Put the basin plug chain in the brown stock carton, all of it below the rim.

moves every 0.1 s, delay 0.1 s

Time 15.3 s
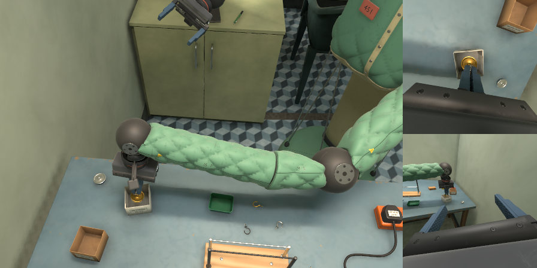C552 R477654471443507418424458549110e536653639 L454708360487598485402489516004e585678359

L504464497490506514500
L504467498491505513500
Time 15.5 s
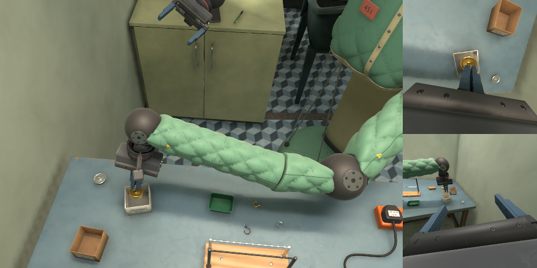C552 R477654471443507418424458549110e536653639 L454698359474594477405479522004e591678352

L503469499492505512500
L503477498494504509500
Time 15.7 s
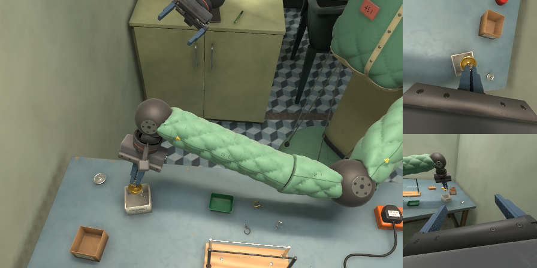C552 R477654471443507418424458549110e536653639 L455691359465589472408472527003e594678349

L502485499496502506500
L501493499498501503500
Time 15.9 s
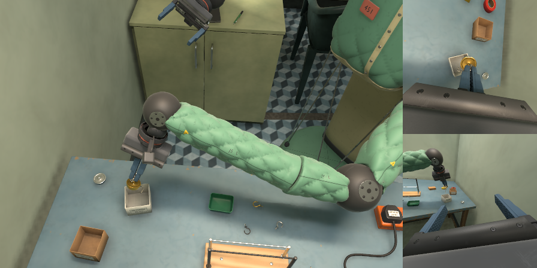C552 R477654471443507418424458549110e536653639 L455688359460586470410468530003e595678348

L501497500
hold
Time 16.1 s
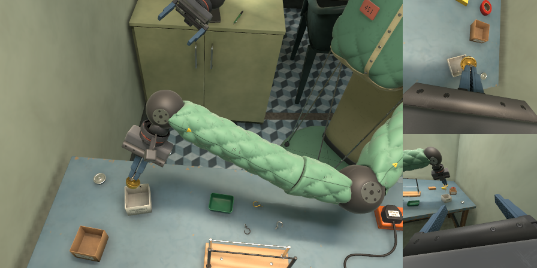C552 R477654471443507418424458549110e536653639 L455687359457585469411467532003e596678347

hold
L502498500
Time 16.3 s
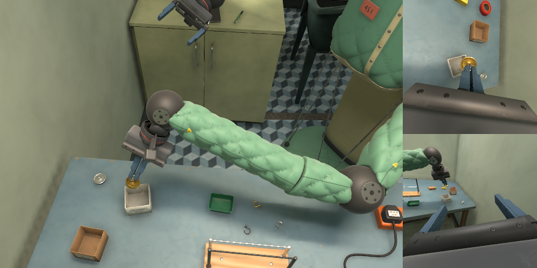C552 R477654471443507418424458549110e536653639 L455687359457585469411467532003e596678347

hold
hold
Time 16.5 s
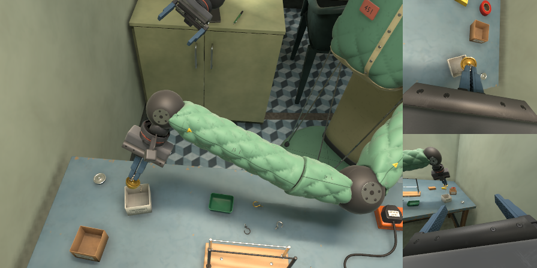C552 R477654471443507418424458549110e536653639 L455687359457585469411467532003e596678347

hold
hold
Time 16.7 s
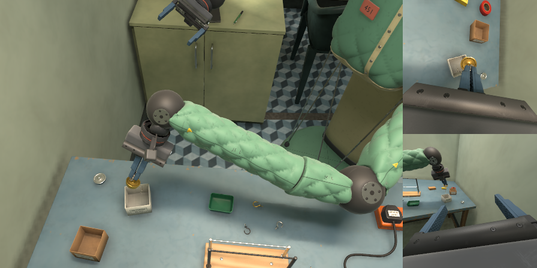C552 R477654471443507418424458549110e536653639 L455687359457585469411467532003e596678347

hold
hold
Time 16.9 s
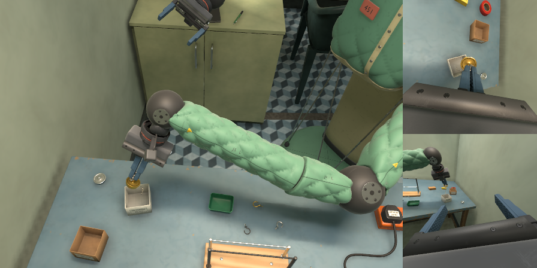C552 R477654471443507418424458549110e536653639 L455687359457585469411467532003e596678347

hold
hold
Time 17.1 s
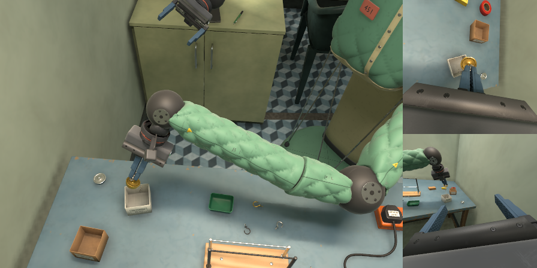C552 R477654471443507418424458549110e536653639 L455687359457585469411467532003e596678347

hold
hold
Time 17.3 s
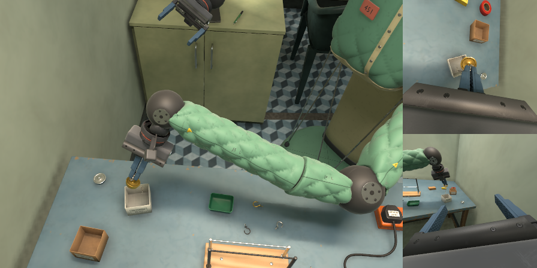C552 R477654471443507418424458549110e536653639 L455687359457585469411467532003e596678347

L501497499
L501495499
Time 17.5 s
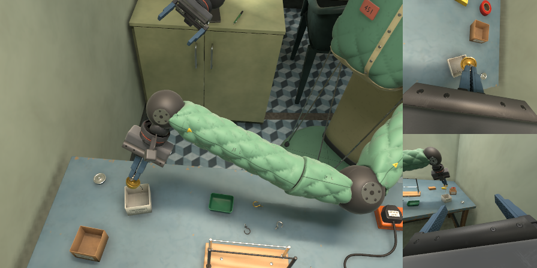C552 R477654471443507418424458549110e536653639 L455687359457585469411467532003e596678347

L499491498
L497488496
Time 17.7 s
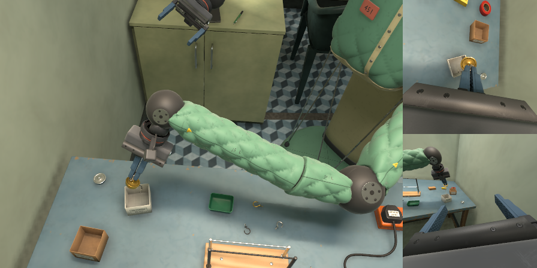C552 R477654471443507418424458549110e536653639 L455686359457585469411467532003e595677347

L493487492
L490487489
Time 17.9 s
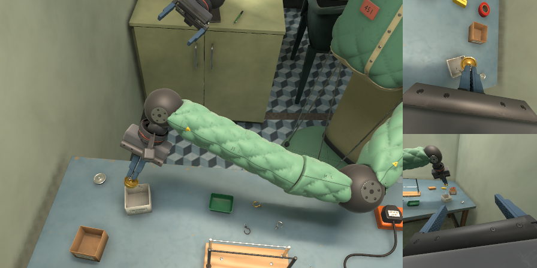C552 R477654471443507418424458549110e536653639 L454684358457585469411467532003e595676347

L486488484
L483489481
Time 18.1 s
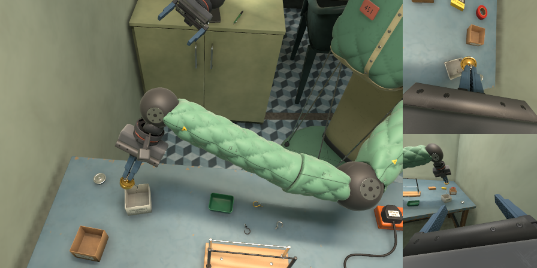C552 R477654471443507418424458549110e536653639 L451681355457585469411467532003e592672348

L479491477
L477494476
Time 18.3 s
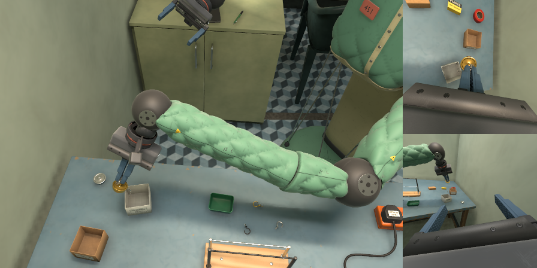C552 R477654471443507418424458549110e536653639 L446679350458585469411467532003e589668349

L476497474
L476500474
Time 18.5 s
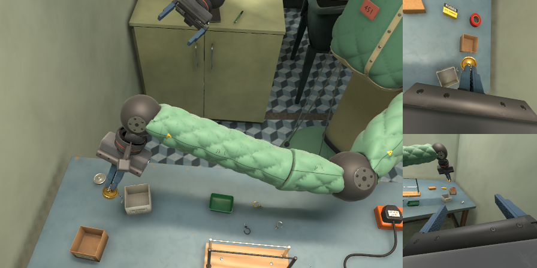C552 R477654471443507418424458549110e536653639 L441679345458585469411467532003e586665352

L476501475
L478502477
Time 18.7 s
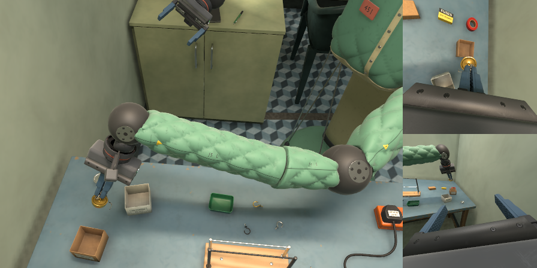C552 R477654471443507418424458549110e536653639 L435680339458585469411467532003e582661355

L481502479
L483502481
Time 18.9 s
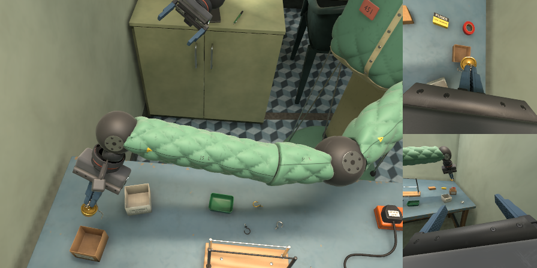C552 R477654471443507418424458549110e536653639 L431681335458585469411467532003e578657358

L487500485
L490500488
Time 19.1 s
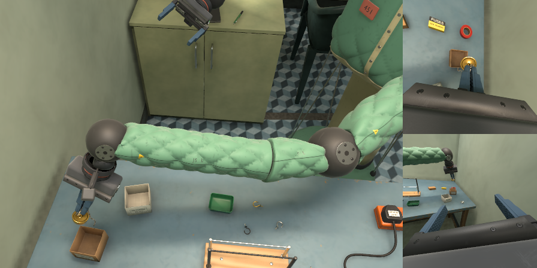C552 R477654471443507418424458549110e536653639 L428681332458585469411467532003e576655360

L493500490
L495499493
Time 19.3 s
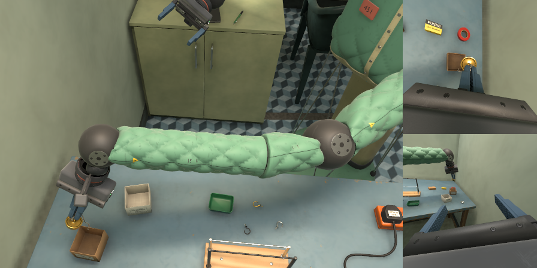C552 R477654471443507418424458549110e536653639 L424682328457585469411467532003e572651364

L498499496
L500498497
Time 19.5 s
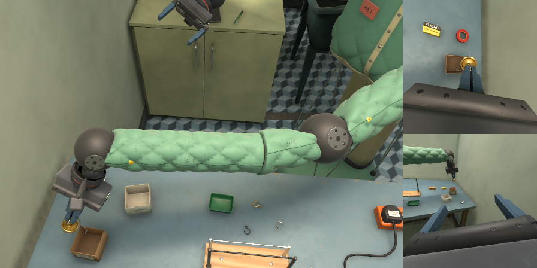C552 R477654471443507418424458549110e536653639 L423682327457585469411467532003e571649366

hold
hold
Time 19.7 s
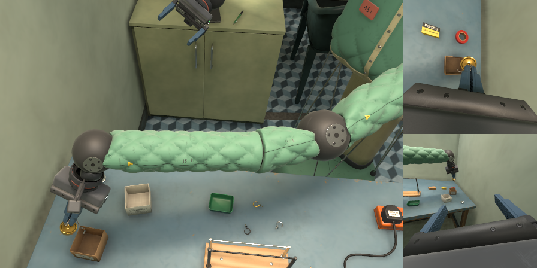C552 R477654471443507418424458549110e536653639 L422682326457585469411467532003e571649366

hold
hold
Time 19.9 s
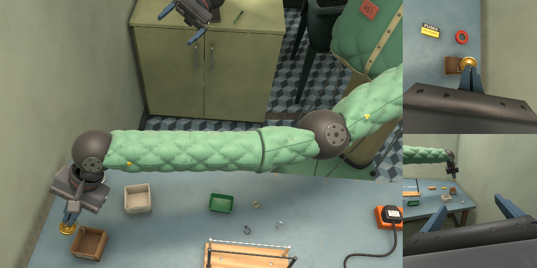C552 R477654471443507418424458549110e536653639 L422682326457585469411467532003e571649366

hold
hold
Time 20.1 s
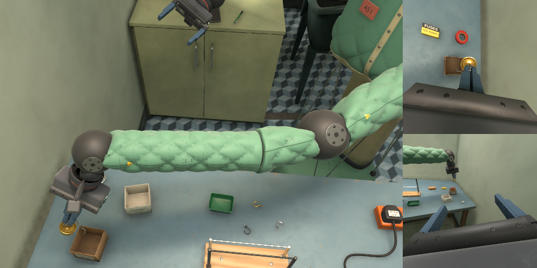C552 R477654471443507418424458549110e536653639 L422682327457585469411467532003e571649366

hold
L503502500
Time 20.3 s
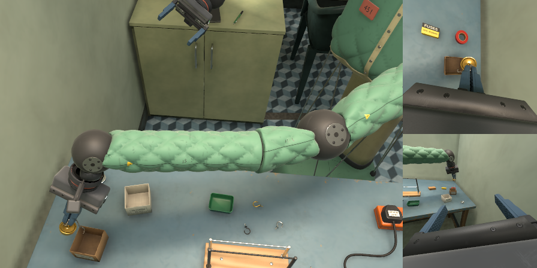C552 R477654471443507418424458549110e536653639 L422682327457585469411467532003e571649366

L503507500
L503516501
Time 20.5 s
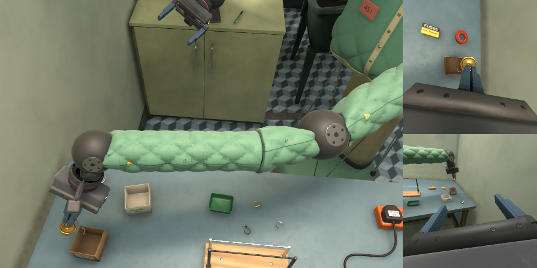C552 R477654471443507418424458549110e536653639 L422683326457585469411467532003e571650367

L503523501
L503529502
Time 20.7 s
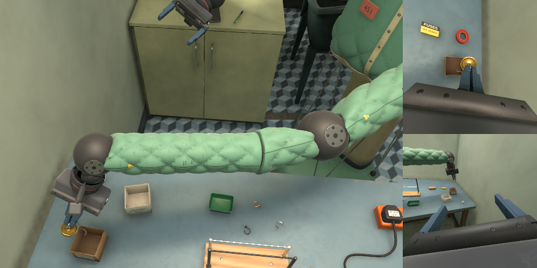C552 R477654471443507418424458549110e536653639 L422687327457585469411467532003e571652367

L503529502
L504529504
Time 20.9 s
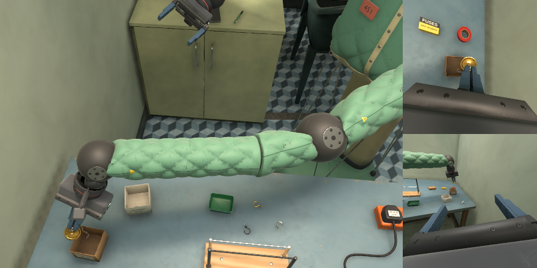C552 R477654471443507418424458549110e536653639 L422694327457585469411467532003e571655368

L504528504
L504526503
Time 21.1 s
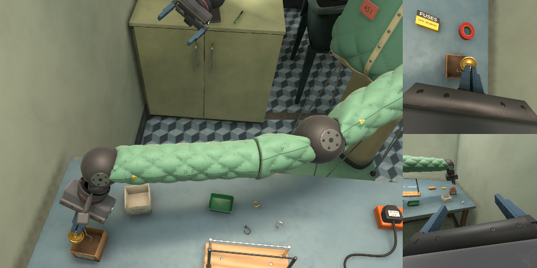C552 R477654471443507418424458549110e536653639 L422699328457585469411467532003e571657368

L504523502
L504521502
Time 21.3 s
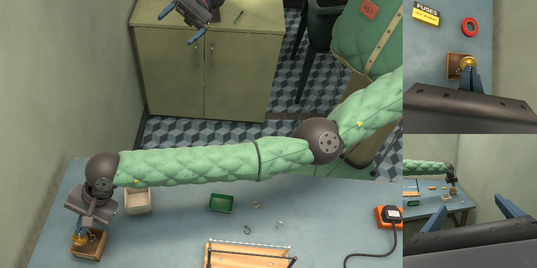C552 R477654471443507418424458549110e536653639 L423707328457585469411467532003e572661370

L503517501
L503515501
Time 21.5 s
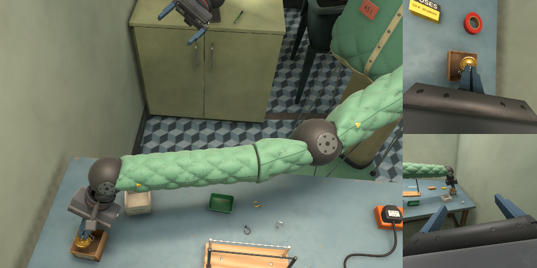C552 R477654471443507418424458549110e536653639 L423711328457585469411467532003e571662371

L504515501
L504513501
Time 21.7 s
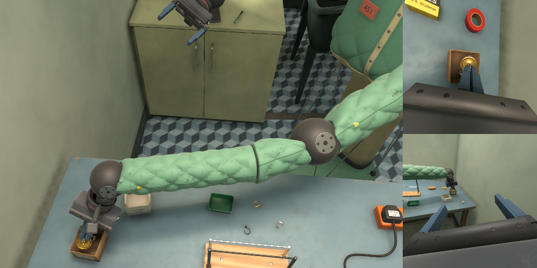C552 R477654471443507418424458549110e536653639 L423715328457585469411467532003e571663372

L504508501
L504503501
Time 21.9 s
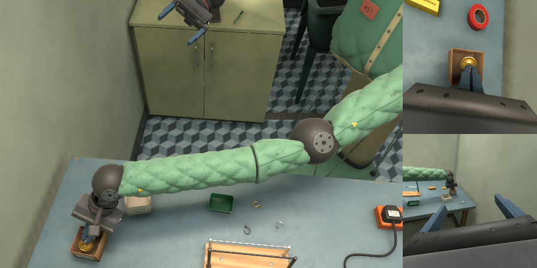C552 R477654471443507418424458549110e536653639 L423718329457585469411467532003e571664373

hold
L504497500
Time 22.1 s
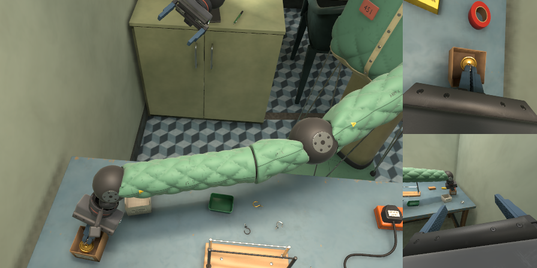C552 R477654471443507418424458549110e536653639 L423719329457585469411467532003e571664373

hold
hold
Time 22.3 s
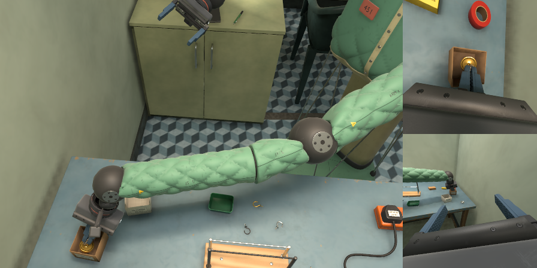C552 R477654471443507418424458549110e536653639 L423719328457585469411467532003e571664373

hold
L504497501500500500517
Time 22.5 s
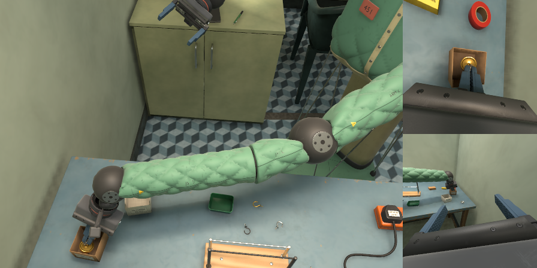C552 R477654471443507418424458549110e536653639 L423719328457585469411467532003e571664373

hold
hold
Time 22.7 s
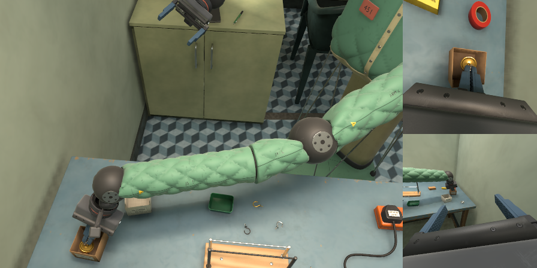C552 R477654471443507418424458549110e536653639 L423719328458585469411467532017e570663374

hold
L504497501
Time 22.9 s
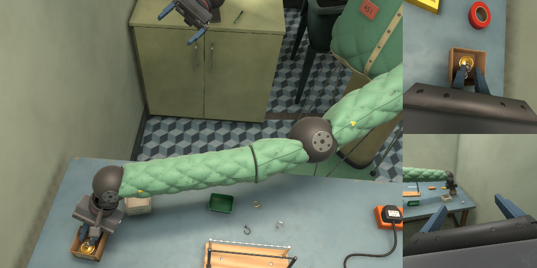C552 R477654471443507418424458549110e536653639 L423719328458585469411467532020e570663374

L504494501
L504488501
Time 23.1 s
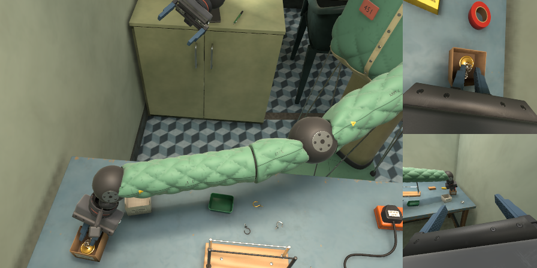C552 R477654471443507418424458549110e536653639 L423719329458585469411467532020e571663373

L504481500
L504474500500500501505
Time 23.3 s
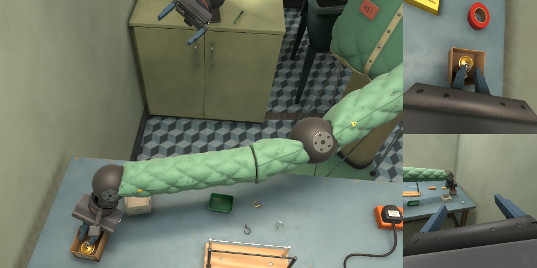C552 R477654471443507418424458549110e536653639 L423716328457585469411467532020e571663372

L506468502
L509465503500500500515e500487494
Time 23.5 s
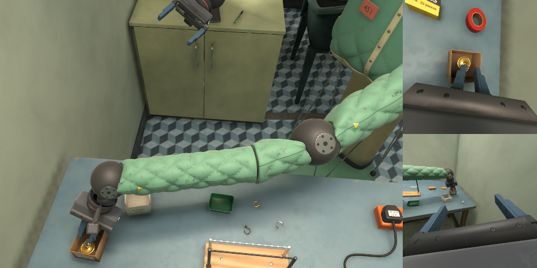C552 R477654471443507418424458549110e536653639 L423711328457585469411467532025e573663369

L514465505e504491488
L518466506501500500513e508498487
